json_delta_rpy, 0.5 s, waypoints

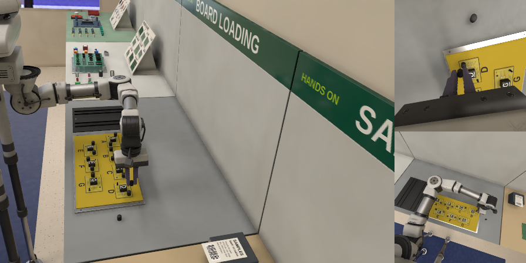R 593 -359 925, 1 -1 -100, -100 0 -1, 14. Base. Camera 439 -1419 1729, 30 82 -48, 95 -29 9

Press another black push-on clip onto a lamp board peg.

{"arm": {"position": {"x": -42.3, "y": 65.7, "z": -10.7}, "rotation": {"roll": 0.3, "pitch": 0.4, "yaw": 0.1}, "grip": 0.00}, "base": {"forward": 0.0, "left": -0.1, "turn_left": 0.0}}
